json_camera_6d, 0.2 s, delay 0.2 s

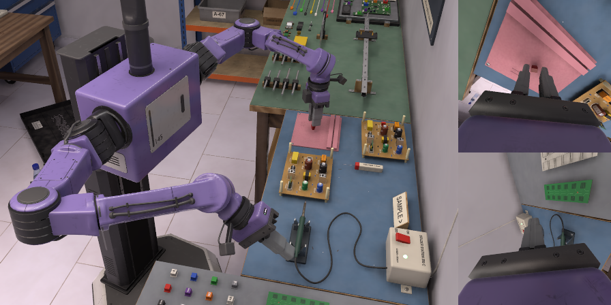R 123 210 1041, 75 61 24, -62 53 58, 0. L 286 -110 1647, 1 80 60, 21 59 -78, 23. Base. Camera 1748, -1 -80 -60
{"right": {"position": [0.123, 0.210, 1.041], "rotation": [-0.232, 0.588, -0.775, -0.619, 0.525, 0.584], "gripper": 0.000}, "left": {"position": [0.286, -0.110, 1.647], "rotation": [0.977, -0.137, 0.163, 0.213, 0.587, -0.781], "gripper": 0.023}, "base": [0.000, 0.000, 0.000]}

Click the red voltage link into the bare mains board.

{"right": {"position": [0.124, 0.209, 1.041], "rotation": [-0.234, 0.588, -0.774, -0.618, 0.525, 0.585], "gripper": 0.000}, "left": {"position": [0.284, -0.099, 1.655], "rotation": [0.977, -0.138, 0.163, 0.213, 0.586, -0.782], "gripper": 0.023}, "base": [0.000, 0.000, 0.000]}
